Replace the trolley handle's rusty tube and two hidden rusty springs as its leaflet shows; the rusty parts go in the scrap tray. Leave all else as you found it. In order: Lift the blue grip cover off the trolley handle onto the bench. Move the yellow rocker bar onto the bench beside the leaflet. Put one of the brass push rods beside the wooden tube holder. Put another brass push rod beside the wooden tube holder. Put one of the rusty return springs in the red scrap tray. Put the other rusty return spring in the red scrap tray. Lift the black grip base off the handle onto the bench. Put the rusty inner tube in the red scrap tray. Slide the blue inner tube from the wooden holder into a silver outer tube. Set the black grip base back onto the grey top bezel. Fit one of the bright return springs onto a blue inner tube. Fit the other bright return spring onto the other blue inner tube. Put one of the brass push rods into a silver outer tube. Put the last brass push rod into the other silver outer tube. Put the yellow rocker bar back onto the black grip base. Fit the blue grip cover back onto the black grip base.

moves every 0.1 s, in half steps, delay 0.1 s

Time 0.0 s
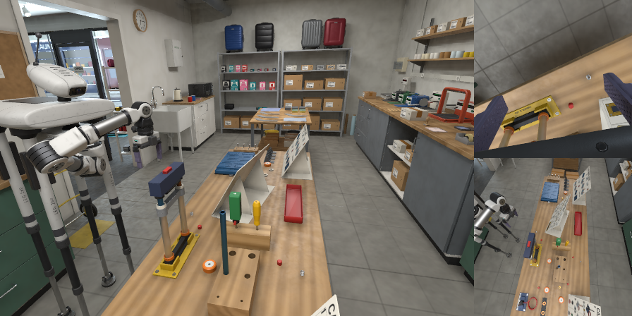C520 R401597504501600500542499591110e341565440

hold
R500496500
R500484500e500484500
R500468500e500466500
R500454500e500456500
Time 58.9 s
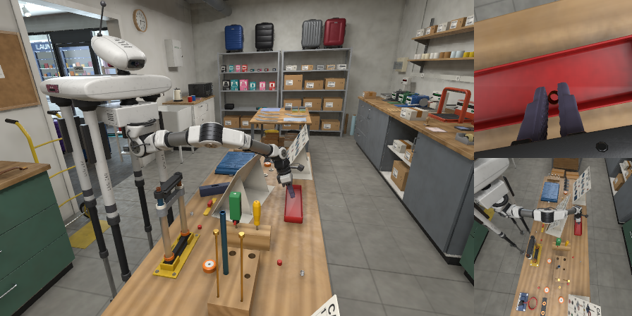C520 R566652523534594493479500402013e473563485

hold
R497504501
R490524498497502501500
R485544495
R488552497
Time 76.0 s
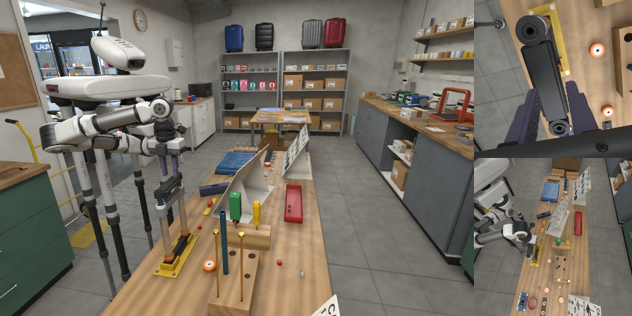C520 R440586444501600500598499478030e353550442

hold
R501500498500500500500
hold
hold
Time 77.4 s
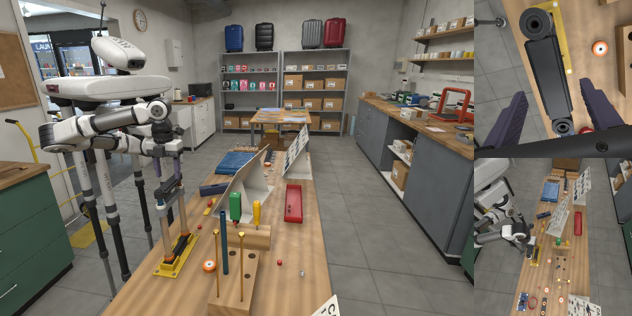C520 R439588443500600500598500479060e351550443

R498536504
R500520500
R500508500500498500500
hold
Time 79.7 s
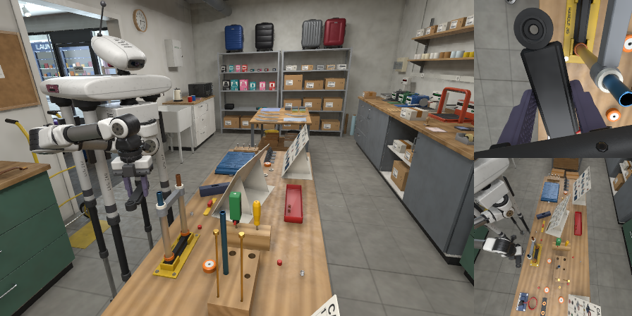C520 R416598427500600501600499509039e332556455

R469586435497482501500e491544496
R483590437500484500500
R494594438500486500500
R500596438497490501500
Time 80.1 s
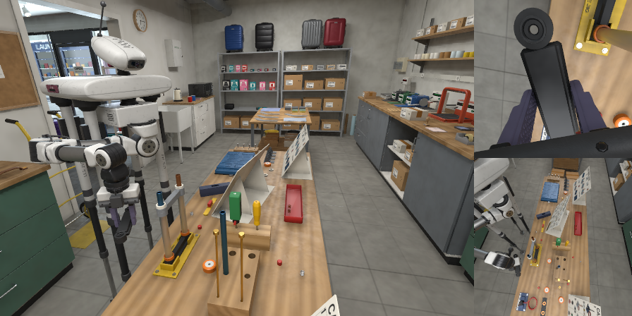C520 R410617413500600501598500522039e329564455

R505598443497492501500
R514598447498492499500
R517598449500494500500
R522600453500496500500
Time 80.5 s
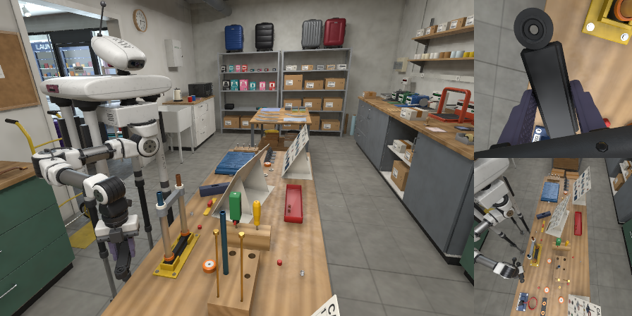C520 R411638401500600501596500528039e333575449

R525600456498496499500
R524594463
R522582473
R516562485
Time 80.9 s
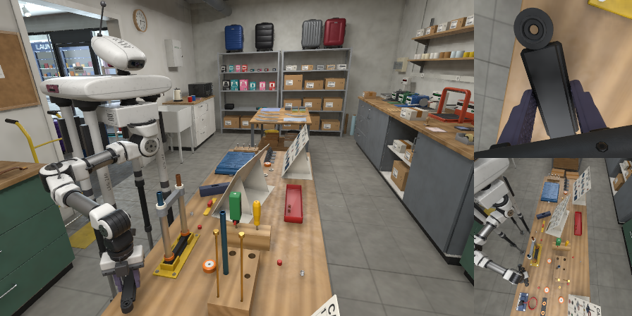C520 R415658391500600501595500530039e341586444

R507540494
R503518499
R502506501
hold
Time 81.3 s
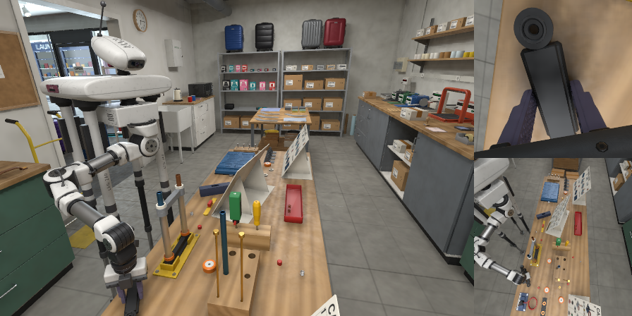C520 R416666390500600500595500530039e344591442

hold
R502502501
R500506500
R500510500
R500512500
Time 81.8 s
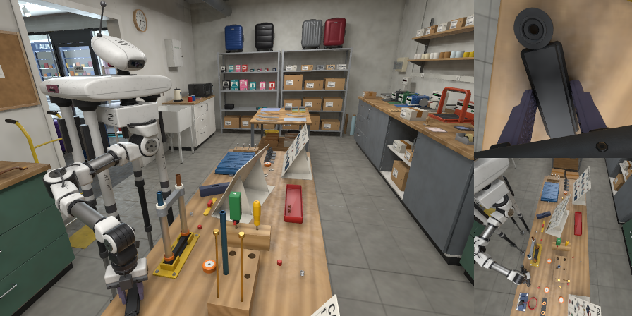C520 R416667390501600500595500530039e344591442

R500510500
R500500500
hold
hold
hold
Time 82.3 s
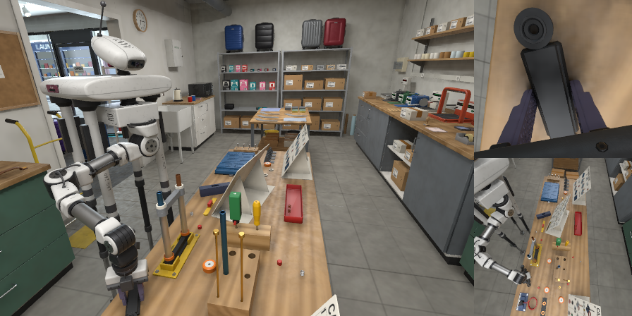C520 R416668390501600500595499530039e344592442

hold
hold
R500500500502500501514
R498500499500500500513
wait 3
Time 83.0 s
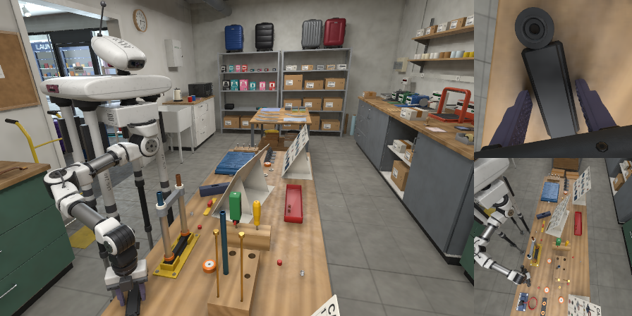C520 R416668390501600500595499530053e344592442

Re502514501
R502500501e501542507
Re500562513
Re504568515
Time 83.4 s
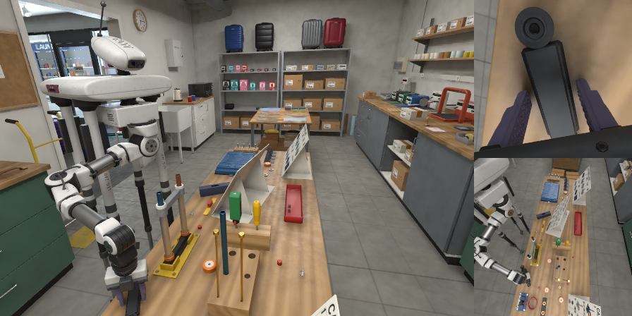C520 R416668390501600500595500530052e344596443

R502500501e508566515
Re513564515
R500494500e514552513
R500472500e507518503
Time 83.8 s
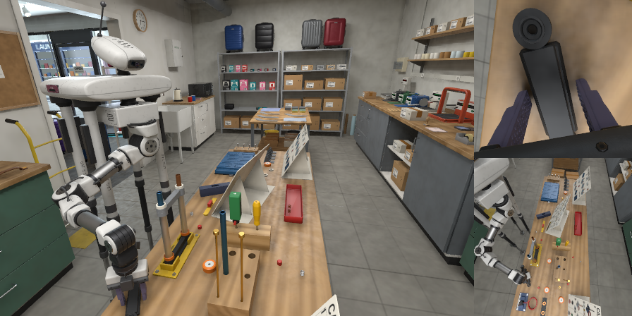C520 R416668390501600500595499530052e345610447

R502442501502502501500e501486494
R508414506505508498500e502458481
R515398509509512495500e497422474
R525394514511516494500e501402470
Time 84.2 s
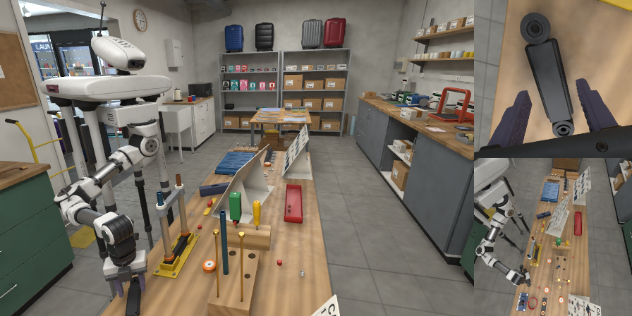C520 R417656391501600501596498527052e346609446

R532396517513518495500e507412475
R538398522514518493500e515422478
R542400524514518493500e517424482
R543400527514518493500e516420485
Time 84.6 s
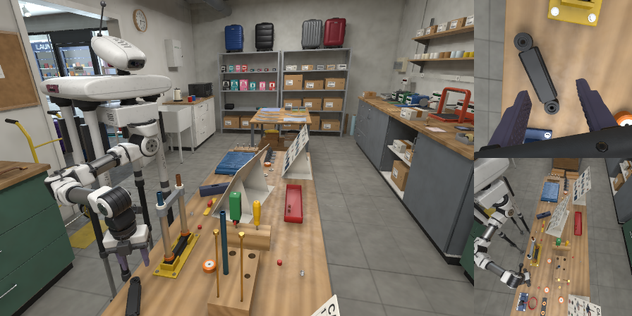C520 R424634395506599510599492515052e347590440

R544400529515520492500e515434492
R547402533515522492500e519460491
R546404535515522492500e528478487
R547404537517522492500
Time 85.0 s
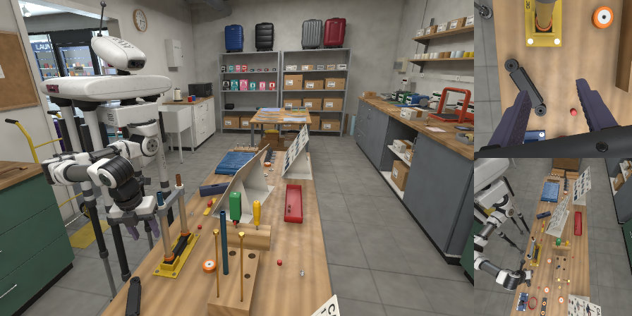C520 R433612401514597519599486499052e351576438

R546406539518522491500
R546406544518522491500
R545406545518524491500
R543408549518526491500
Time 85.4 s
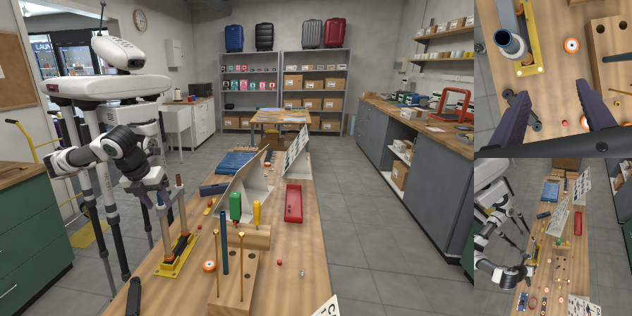C520 R443591410524593528596481481052e356570436

R542408553518526491500
R539410558518526489500e501464507
R534414564520526490500
R527416570520528490500
